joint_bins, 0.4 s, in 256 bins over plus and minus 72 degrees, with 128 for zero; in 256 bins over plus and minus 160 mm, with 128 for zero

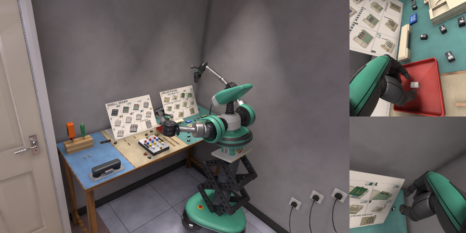R joints 130 25 -86 50 70 -95 50, 672 -238 345, 2 1 -100, 87 -49 1, 11, tips 15 29 125, 15 65 126, 6 43 74, -10 40 66, -22 39 59. L joints 110 64 -103 96 118 -57 -44, 538 227 41, 0 1 -100, -39 92 1, 16, tips 15 -25 125, 15 -69 125, 6 -44 72, -10 -40 65, -21 -40 58. Torso joints 191. Base. Camera -818 1413 1065, 65 -61 -45, -65 -75 8

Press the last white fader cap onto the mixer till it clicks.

128 128 128 128 128 128 128 30 128 128 128 128 128 128 128 128 128 128 128 128 128 128 128 122 115 131 107 142 105 83 43 128 128 128 128 128 128 128 128 128 128 128 128 128 128 129 128 128 128 128
